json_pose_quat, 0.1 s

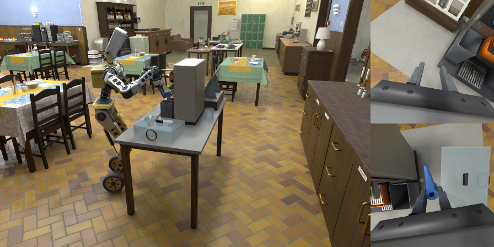R 486 -339 285, 33 -14 -93, -30 -95 4, 26. L 481 219 236, 64 0 -77, -1 -100 0, 39. Base. Camera 425 -2385 856, 11 92 -38, 99 -12 0
{"right": {"position": [0.486, -0.339, 0.285], "rotation": [0.046, 0.972, -0.144, 0.177], "gripper": 0.026}, "left": {"position": [0.481, 0.219, 0.236], "rotation": [0.001, 0.940, -0.003, 0.341], "gripper": 0.039}, "base": [0.000, 0.000, 0.000]}

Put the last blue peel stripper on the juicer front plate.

{"right": {"position": [0.478, -0.304, 0.283], "rotation": [0.084, 0.947, -0.117, 0.287], "gripper": 0.016}, "left": {"position": [0.482, 0.220, 0.236]}}
